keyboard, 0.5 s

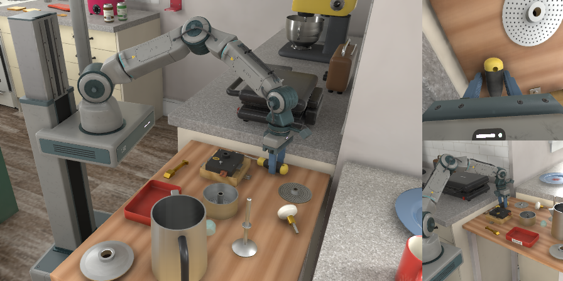R 221 639 978, 3 100 -3, -60 0 -80, 43. Base. Camera 1493, 1 49 87, 100 -3 0

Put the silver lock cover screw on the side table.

> r32
